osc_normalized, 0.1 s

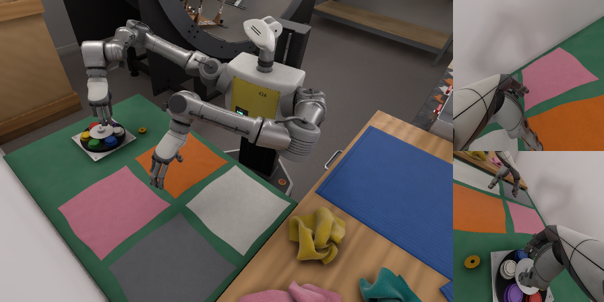R 550 -403 925, 0 1 -100, 80 61 1, 42, tips 14 22 134, 26 80 135, 7 80 135, -11 44 71. L 623 -72 905, 0 0 -100, -100 0 0, 104, tips 9 10 133, 25 -112 135, 7 -113 135, -11 -113 131. Base. Camera 1041 351 1593, -62 -32 -71, -50 86 6

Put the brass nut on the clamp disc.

[-0.038, 0.032, 0.001, -0.001, -0.003, 0.113, 0.20, 0.000, 0.000, 0.000, 0.000, 0.000, 0.000, 0.000, 0.000, 0.000, 0.000, 0.000, 0.000, 0.000, 0.000, 0.000, 0.000, 0.000, 0.000, -1.00, 0.000, 0.000, 0.000, 0.000, 0.000, 0.000, 0.000, 0.000, 0.000, 0.000, 0.000, 0.000, 0.000, 0.000, 0.000]
